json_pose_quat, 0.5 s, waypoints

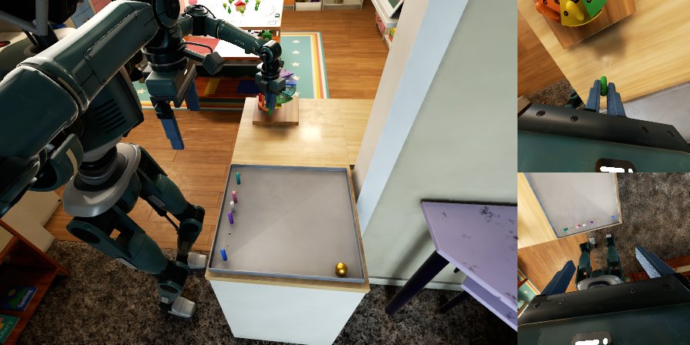R 332 -120 469, 0 0 -100, 0 -100 0, 110. L 457 393 169, -1 -1 -100, 81 -59 0, 12. Base. Camera 531 -546 801, -10 67 -74, 99 10 -4
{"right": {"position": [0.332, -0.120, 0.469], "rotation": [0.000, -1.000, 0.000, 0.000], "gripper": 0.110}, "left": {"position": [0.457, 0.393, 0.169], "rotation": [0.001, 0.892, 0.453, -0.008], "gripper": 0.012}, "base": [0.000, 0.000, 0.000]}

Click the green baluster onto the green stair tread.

{"right": {"position": [0.332, -0.120, 0.470]}, "left": {"position": [0.502, 0.493, 0.179], "rotation": [-0.003, 0.817, 0.577, -0.005], "gripper": 0.000}}
